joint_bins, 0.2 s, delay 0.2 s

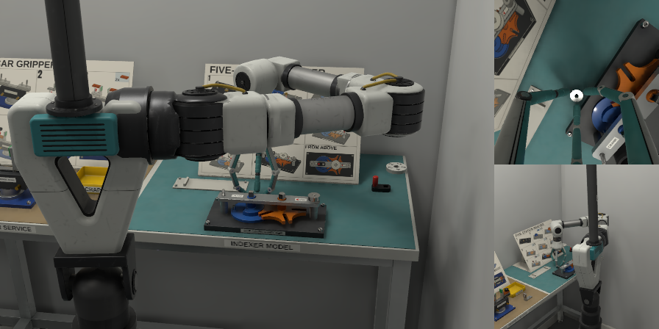R joints 83 76 -83 119 -94 88 52, 402 -305 23, 0 0 -100, -99 16 0, 31, tips 0 -22 199, 19 11 199, -19 11 199. Torso joints 314. Base. Camera -999 -286 766, 90 0 -43, -1 -100 -2

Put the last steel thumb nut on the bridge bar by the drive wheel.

128 128 128 128 128 128 128 31 128 126 128 126 127 128 129 128 128 128 128 128 128
